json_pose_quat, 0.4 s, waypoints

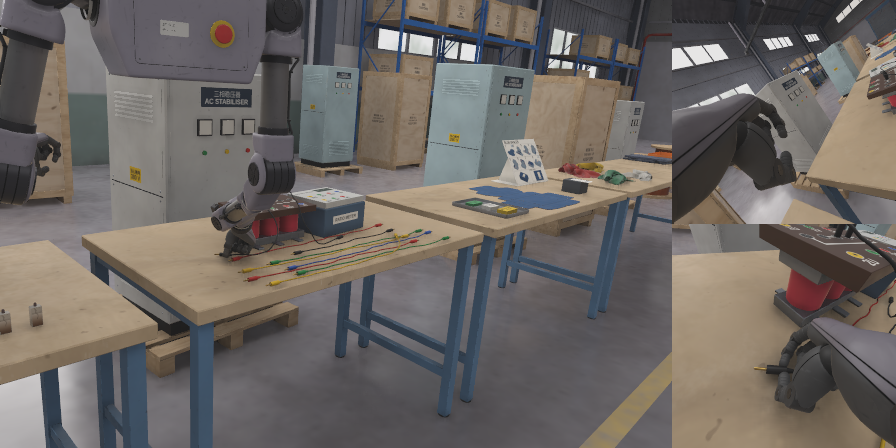R 413 -285 3, 22 32 -92, 65 -75 -11, 0, tips 14 34 108, 22 55 109, 5 43 68, -11 40 61, -27 37 55. L 512 173 285, 43 -43 -80, -61 51 -60, 10, tips 16 -29 109, 22 -64 110, 5 -44 74, -11 -40 66, -27 -38 60. Base. Camera -1064 356 552, 79 -56 -26, -56 -82 7
{"right": {"position": [0.413, -0.285, 0.003], "rotation": [0.119, -0.923, -0.329, -0.160], "gripper": 0.000, "thumb": [0.014, 0.034, 0.108], "index": [0.022, 0.055, 0.109], "middle": [0.005, 0.043, 0.068], "ring": [-0.011, 0.040, 0.061], "little": [-0.027, 0.037, 0.055]}, "left": {"position": [0.512, 0.173, 0.285], "rotation": [0.111, -0.392, 0.863, -0.300], "gripper": 0.010, "thumb": [0.016, -0.029, 0.109], "index": [0.022, -0.064, 0.110], "middle": [0.005, -0.044, 0.074], "ring": [-0.011, -0.040, 0.066], "little": [-0.027, -0.038, 0.060]}, "base": [0.000, 0.000, 0.000]}

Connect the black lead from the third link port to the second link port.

{"right": {"position": [0.413, -0.285, 0.013], "rotation": [0.122, -0.923, -0.327, -0.162], "thumb": [0.016, 0.041, 0.106], "index": [0.021, 0.049, 0.106], "middle": [0.005, 0.043, 0.064], "ring": [-0.011, 0.041, 0.057], "little": [-0.027, 0.038, 0.052]}, "left": {"position": [0.512, 0.172, 0.285], "rotation": [0.109, -0.393, 0.863, -0.299], "index": [0.023, -0.063, 0.110], "middle": [0.005, -0.044, 0.075], "little": [-0.027, -0.038, 0.059]}}
